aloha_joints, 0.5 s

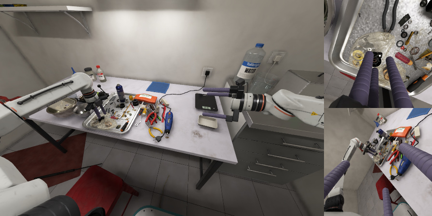R joints 153 56 28 119 34 -38 99, 562 -86 1027, 25 94 -25, 95 -29 -13, 116. L joints 127 79 54 94 -48 -107 -87, 553 541 804, 2 -2 -100, 72 -70 3, 32. Torso joints 546. Camera 137 20 1313, 74 17 -65, 23 -97 0
[2.212, 1.382, 0.944, 1.641, -0.846, -1.874, -1.524, 0.28, 2.671, 0.982, 0.490, 2.075, 0.596, -0.663, 1.727, 1.00, 0.546]

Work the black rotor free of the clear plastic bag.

[2.207, 1.404, 0.937, 1.653, -0.864, -1.838, -1.494, 0.28, 2.671, 0.983, 0.490, 2.075, 0.596, -0.663, 1.726, 1.00, 0.546]
